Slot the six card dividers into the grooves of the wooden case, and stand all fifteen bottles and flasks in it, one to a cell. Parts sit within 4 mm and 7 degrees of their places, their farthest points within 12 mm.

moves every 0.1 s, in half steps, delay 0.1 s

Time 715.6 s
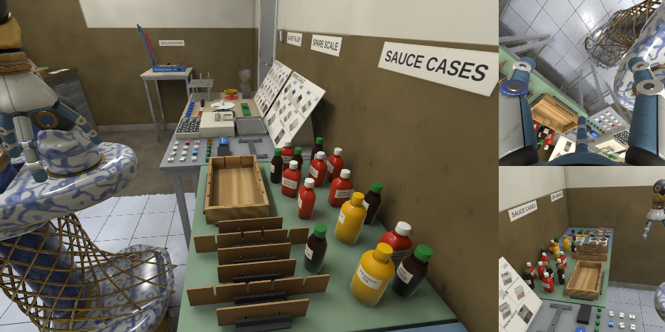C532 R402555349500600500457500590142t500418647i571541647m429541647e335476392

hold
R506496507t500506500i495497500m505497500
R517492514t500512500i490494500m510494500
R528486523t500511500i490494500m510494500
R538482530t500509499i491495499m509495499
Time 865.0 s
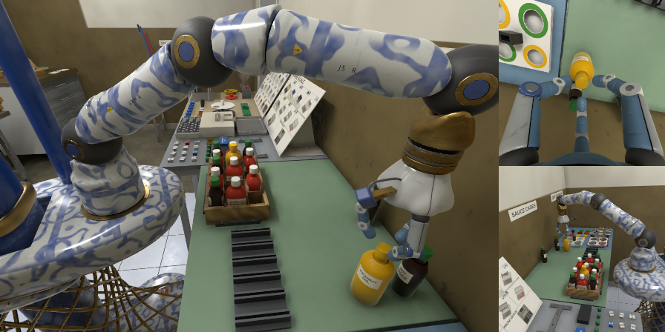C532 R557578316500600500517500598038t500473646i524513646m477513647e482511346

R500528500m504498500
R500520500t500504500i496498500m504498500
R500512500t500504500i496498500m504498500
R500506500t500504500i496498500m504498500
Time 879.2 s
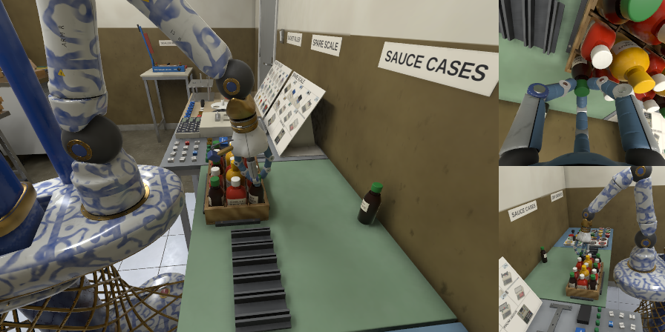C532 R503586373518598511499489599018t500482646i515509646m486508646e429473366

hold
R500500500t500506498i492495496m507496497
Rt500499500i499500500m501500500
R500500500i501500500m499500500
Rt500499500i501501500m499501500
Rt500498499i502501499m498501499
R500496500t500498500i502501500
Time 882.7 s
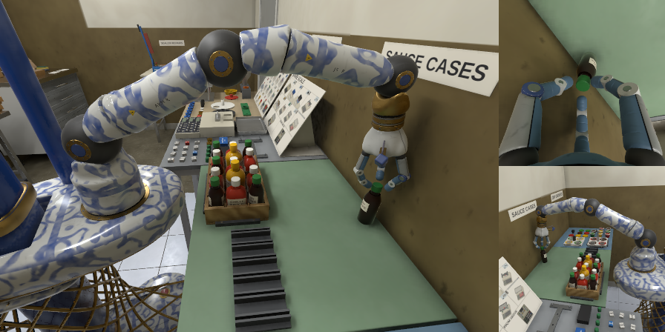C532 R579586367518598501450508586030t500477646i520512647m480512647e487515365

R500514500t500504500i496497500m504498500
R500508500t500504500i496497500m504497500
Rt500504500i495498500m504497500
Rt500504500i499500500m504497500
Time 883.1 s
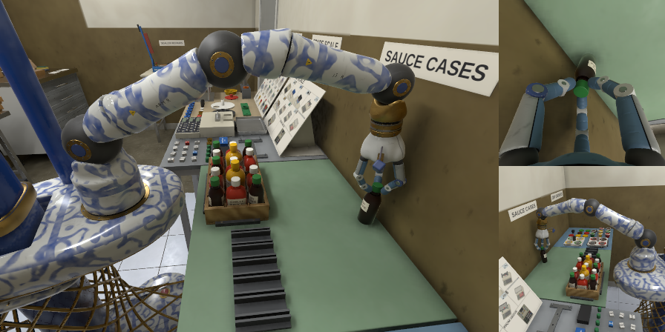C532 R579588367518598501450509586022t500481647i516509647m484509647e487516365

Rt500502499i497498498m503498498
Rt500506497i491494495m509495495
Rt500508496i487492493m512493493
Ri488493494m511494494
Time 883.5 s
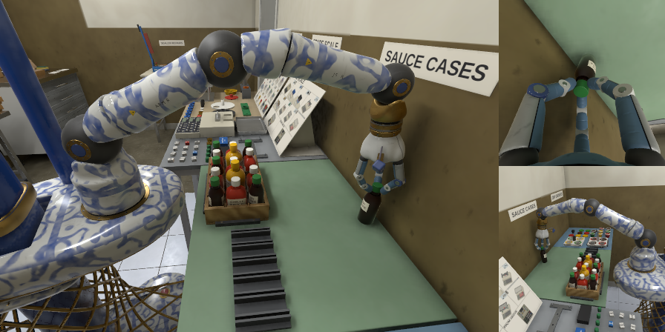C532 R579588367518598501450508586019t500482646i515508646m485509646e487516365

R500496500t500508496
R498492501
R483480507500502500500
R465466515500506500500
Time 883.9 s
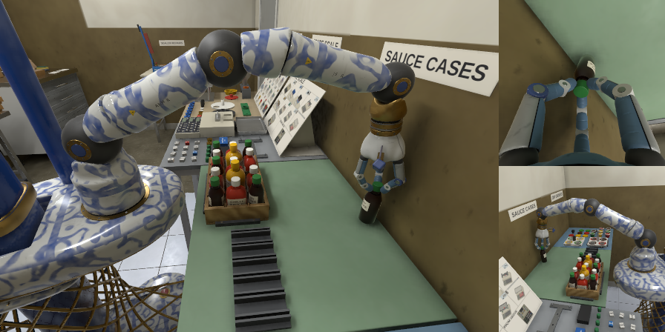C532 R578586367518598500451508587019t500482646i515508646m485508646e486513365

R441454526501510502500t500509496m511494494e451428523
R420452534501514502500t500510496i487492493m513493493
R408454540501514502500t500511495i485492492m514492492
R402456542501514504500t500512495i484491491m515491492
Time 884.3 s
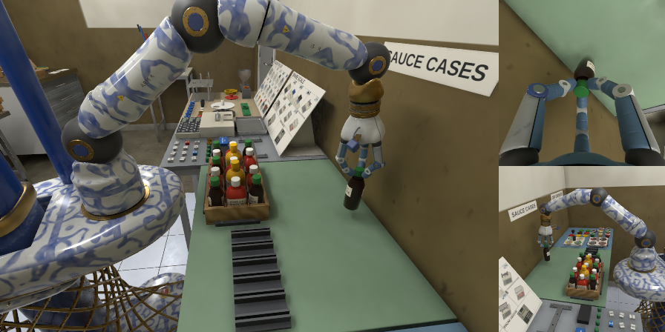C532 R562577374518598499459508591019t500482646i515508646m485509646e472496370

R402458542501516504500
R402460544499516504500
R400460544499516504500
R400462542501516504500
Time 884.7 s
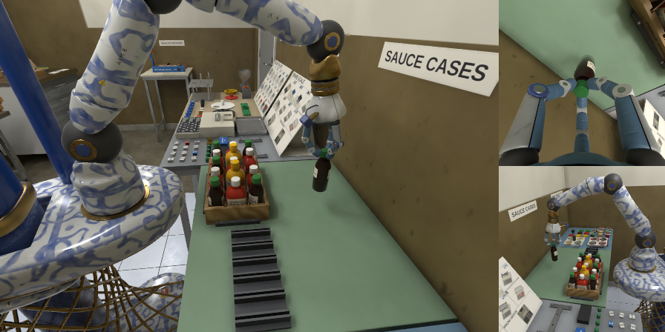C532 R542569383516599497469508595018t500482646i515508646m486509646e455483374

R400462542501516504500
R400464544500516506500
R400468544500516506500
R400472544501516504500
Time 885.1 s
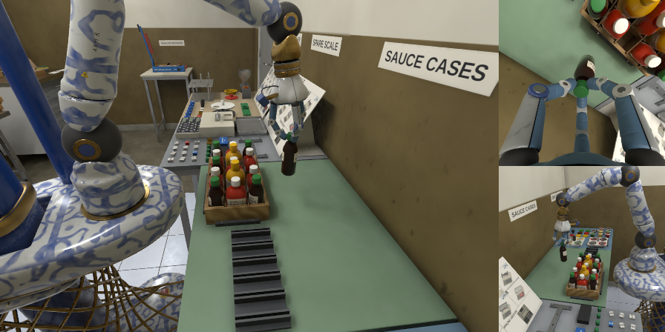C532 R521562392514599496480507598018t500482646i515508646m486509646e437475373

R400482542501516504500
R408492540499516504500
R436510529499510502500
R461522518501506502500
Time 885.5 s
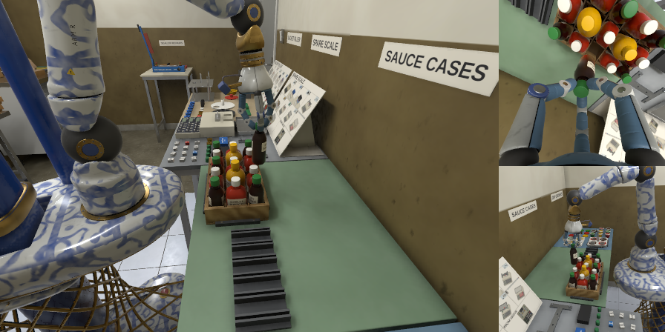C532 R502560399513599494491507599018t500482646i515508646m486509646e424472371

R482518510
hold
hold
hold
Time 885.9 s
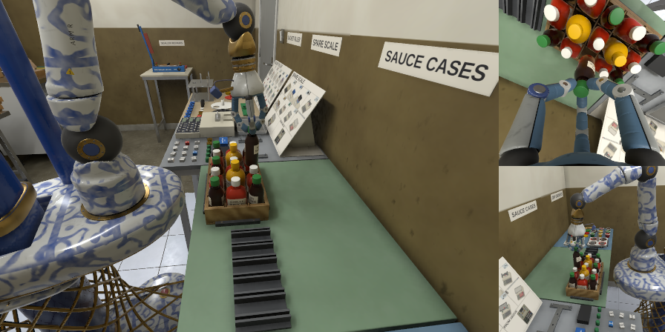C532 R500563401512599495492506599018t500482646i515508646m486509646e424472371

R501514498498500501500
R501530498
R502538499498500501500
R500538500
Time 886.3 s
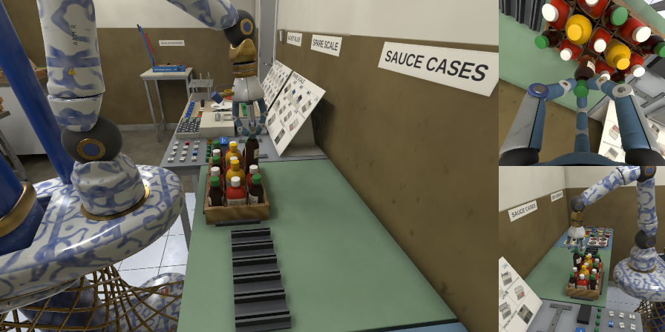C532 R500568400512599493492508599018t500482646i515508646m486509646e426473372

R498532501
R499528498
R500534500
R500542500
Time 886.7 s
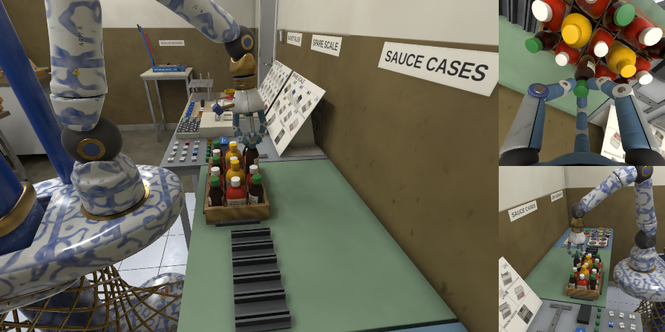C532 R500575400512599493492508599018t500482646i515508646m486509646e429473374

R500548500
R500546500
R498536499
R500522500
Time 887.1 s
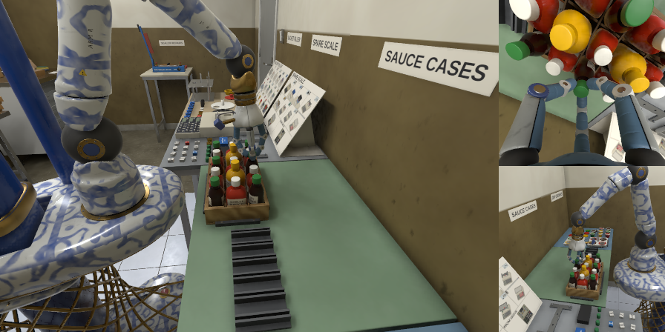C532 R500585400511599493492508599018t500482646i515508646m486509646e434475376

hold
hold
hold
hold
R500502500t500509496i488493494m511493494
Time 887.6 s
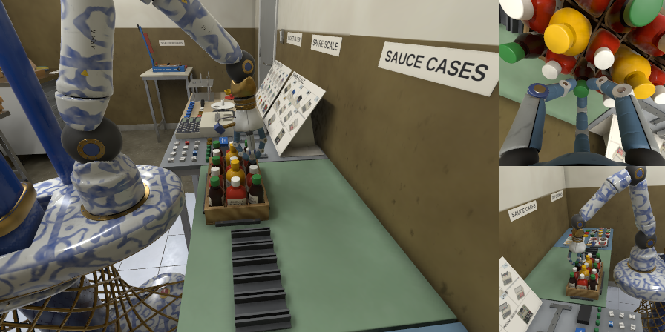C532 R500586400512599493492508599018t500482646i515508646m486509646e434475376

Rt500503498i496498498m504498498
Rt500499500i501500500m499500500
Rt500499500i501501500m499501500
Rt500498500i501501500m499501500
R500498500t500498500i502501500m498501500
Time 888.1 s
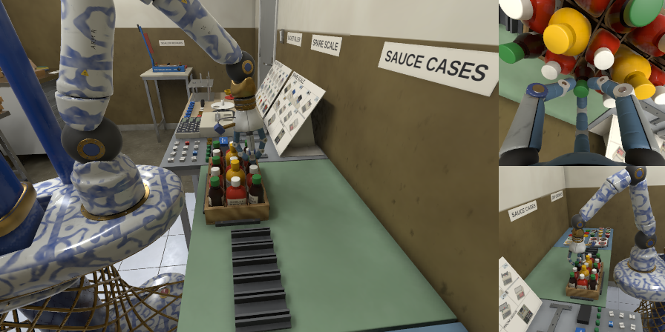C532 R500586400512599493492508599023t500480646i517509647m484510646e435475376

R500482500t500494500i505503500m494503500
R500460500t500489500i510506500m490506500
R498440499t500489500i510506500m489506500
R495428497
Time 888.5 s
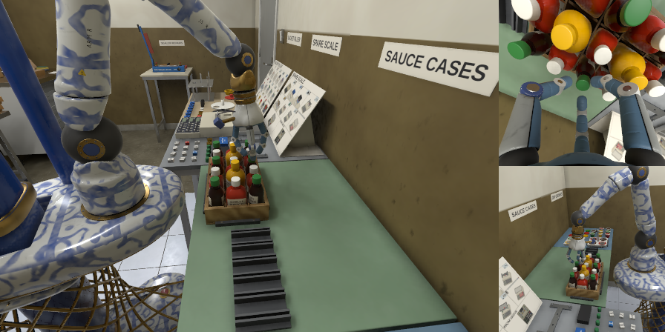C532 R500579400512599493492508599042t500470646i525514647m476514646e430474374

R481430493498500501500
R471440488
R469460486
R474478489
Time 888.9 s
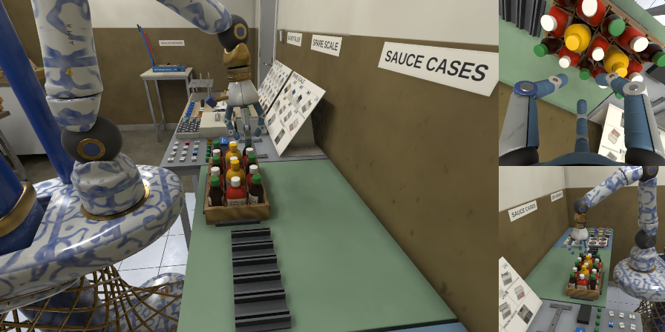C532 R495566398512599493492508599050t500467646i528516647m471516646e421472370

R486490496
hold
R500500500
hold
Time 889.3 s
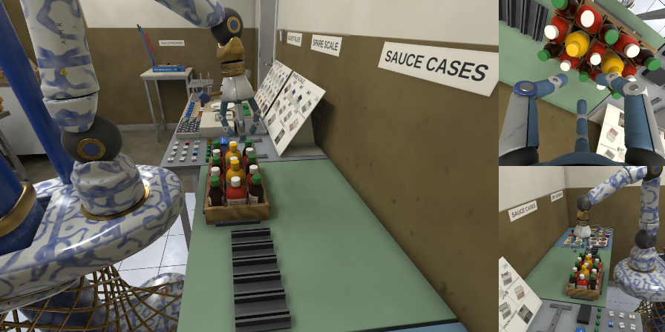C532 R493565397512599493492508599050t500467646i528516647m471517646e419472369

hold
hold
hold
hold
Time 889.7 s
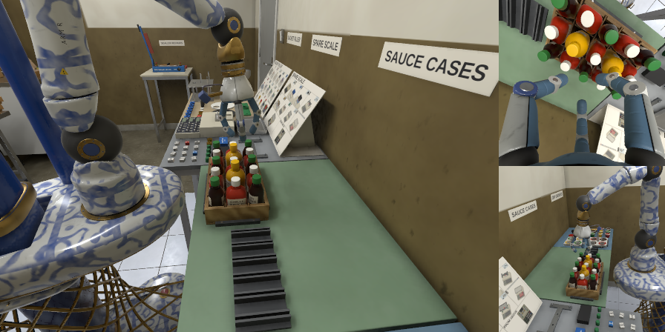C532 R493565397512599493492508599050t500467646i528516647m471517646e419472369

hold
hold
hold
hold
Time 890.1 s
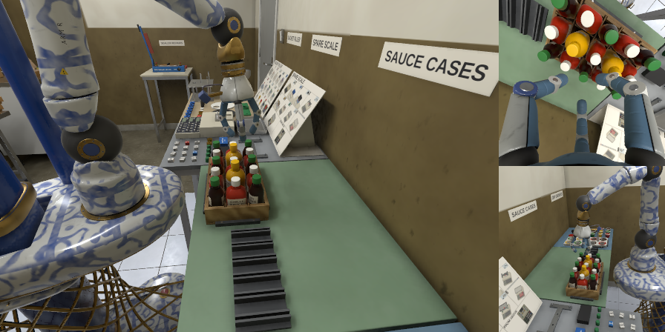C532 R493565397512599493492508599050t500467646i528516647m471517646e419472369

done
